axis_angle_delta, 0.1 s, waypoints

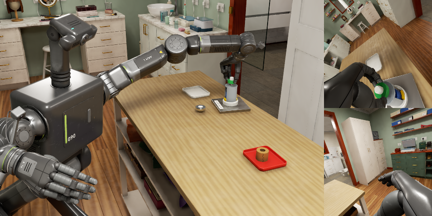R 391 -303 227, 50 65 -58, 87 -42 28, 96, tips 15 -12 123, 21 106 124, 4 106 125, -13 107 122, -28 104 102. L 403 717 138, 0 -1 -100, 84 -54 0, 29, tips 15 -23 124, 23 -67 126, 7 -66 125, -10 -43 56, -22 -42 51. Base. Camera 888 -785 699, -46 79 -41, 87 49 -2

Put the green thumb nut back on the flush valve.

right position: 0.0 0.0 0.0
left position: 0.0 0.0 -0.7; rotation: 0.87 -0.03 -0.50 0.7; gripper: 1.5; thumb: 0.2 -1.8 -0.4; index: -0.2 1.2 -0.3; middle: 0.0 0.6 -0.2; ring: 0.0 0.0 0.0; little: 0.1 0.1 0.1
base: 0.0 0.0 0.0
